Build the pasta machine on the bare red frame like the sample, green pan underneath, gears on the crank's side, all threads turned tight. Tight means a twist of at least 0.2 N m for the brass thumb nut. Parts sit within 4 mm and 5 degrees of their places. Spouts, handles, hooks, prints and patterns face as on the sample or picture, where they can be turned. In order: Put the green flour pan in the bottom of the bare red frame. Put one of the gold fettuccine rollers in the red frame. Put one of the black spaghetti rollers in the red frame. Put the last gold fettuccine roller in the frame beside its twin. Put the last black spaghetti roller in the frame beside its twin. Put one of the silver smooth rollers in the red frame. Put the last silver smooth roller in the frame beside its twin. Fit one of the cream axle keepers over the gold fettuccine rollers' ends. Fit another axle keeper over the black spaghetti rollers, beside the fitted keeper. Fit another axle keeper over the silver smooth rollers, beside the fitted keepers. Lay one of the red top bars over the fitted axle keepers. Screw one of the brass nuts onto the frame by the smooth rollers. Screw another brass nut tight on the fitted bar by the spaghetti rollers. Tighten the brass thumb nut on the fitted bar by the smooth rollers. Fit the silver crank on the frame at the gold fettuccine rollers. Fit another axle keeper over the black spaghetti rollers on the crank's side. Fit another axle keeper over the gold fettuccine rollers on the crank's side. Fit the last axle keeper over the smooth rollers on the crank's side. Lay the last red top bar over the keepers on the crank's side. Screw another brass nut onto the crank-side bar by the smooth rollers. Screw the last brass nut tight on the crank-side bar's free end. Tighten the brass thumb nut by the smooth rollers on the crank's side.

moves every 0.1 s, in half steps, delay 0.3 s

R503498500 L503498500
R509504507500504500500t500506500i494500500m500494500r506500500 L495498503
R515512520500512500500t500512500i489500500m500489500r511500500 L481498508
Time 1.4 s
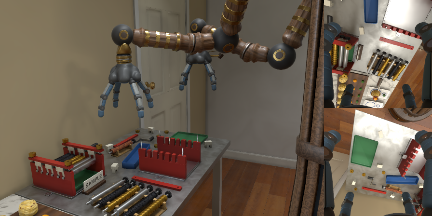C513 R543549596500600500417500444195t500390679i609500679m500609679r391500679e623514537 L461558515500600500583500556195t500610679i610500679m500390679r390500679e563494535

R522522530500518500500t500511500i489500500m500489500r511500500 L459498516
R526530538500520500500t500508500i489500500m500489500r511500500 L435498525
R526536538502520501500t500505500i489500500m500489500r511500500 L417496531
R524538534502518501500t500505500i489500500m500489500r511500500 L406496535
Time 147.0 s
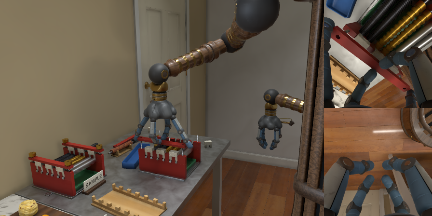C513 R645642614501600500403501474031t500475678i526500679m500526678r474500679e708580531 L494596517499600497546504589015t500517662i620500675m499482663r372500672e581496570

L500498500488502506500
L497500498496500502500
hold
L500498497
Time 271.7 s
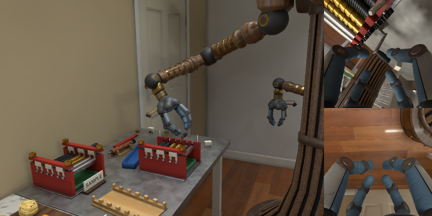C513 R699642720501600501404501473031t500475678i526500679m500526678r474500679e762580637 L519597573547583470429556543058t500539679i539500679m500461679r461500679e568513656

L463536576540550534500e545476530
L467536571538548533500
L473538557532540528500
L480544538522526520500
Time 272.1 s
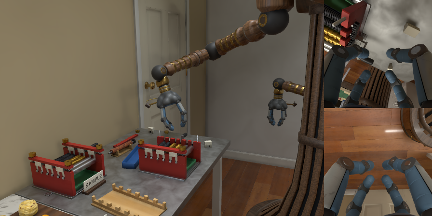C513 R699642720501600500404501473031t500475678i526500679m500526678r474500679e762581637 L511601588521596481440528575058t500539679i539500679m500461679r461500679e578508663

L490544520514514511500
L496538505
L500526497
L501512498
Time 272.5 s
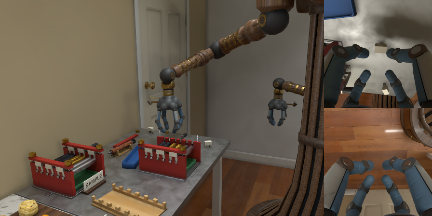C513 R699642720501600501404501473031t500475678i526500679m500526678r474500679e762581637 L505610600501600498459502591058t500539679i539500679m500461679r461500679e581510664

hold
hold
hold
L501510498t500495500i495500500m500505500r504500500
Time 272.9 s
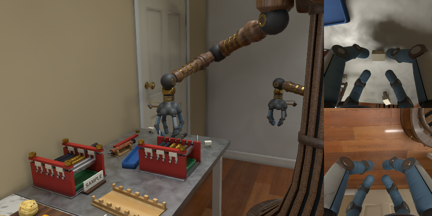C513 R699642720501600501404501473031t500475678i526500679m500526678r474500679e762581637 L505615600500600500460500592058t500539679i539500679m500461679r461500679e581512663

L500524497500502500500
L500532497r504500500
L500534497t500497499i497500499m500503499r503500499
L501526498t500494498i492500497m500508497r508500497
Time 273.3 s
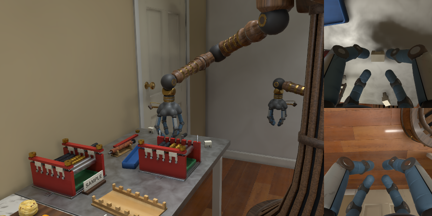C513 R699642720501600501404501473031t500475678i526500679m500526678r474500679e762581637 L505617600500600500460500592051t500535679i536500679m500464679r463500679e581514662

L501518498t500501500i499500500m500501500r501500500
Lt500502501m500498501
L501502498
Lm500498501r499500501e494492501
